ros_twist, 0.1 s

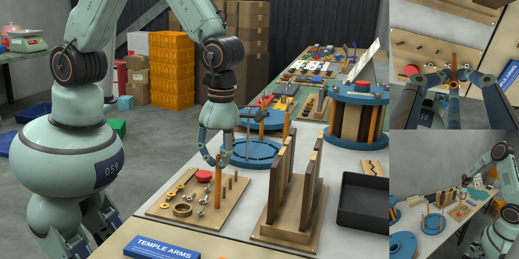R 425 -94 135, -1 0 -100, -27 -96 0, 10, tips 0 -14 147, 11 6 147, -11 6 147. Base. Camera 698 -905 516, -36 87 -33, 92 38 0

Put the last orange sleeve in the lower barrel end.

twist: {linear: {x: 0.001, y: 0.000, z: 0.105}, angular: {x: 0.00, y: 0.00, z: 0.00}}
gripper: {position: 0.000}
thumb: {thumb_x: 0.000, thumb_y: 0.000, thumb_z: 0.000}
index: {index_x: 0.000, index_y: 0.000, index_z: 0.000}
middle: {middle_x: 0.000, middle_y: 0.000, middle_z: 0.000}
cmd_vel: {linear: {x: 0.000, y: 0.000}, angular: {z: 0.00}}
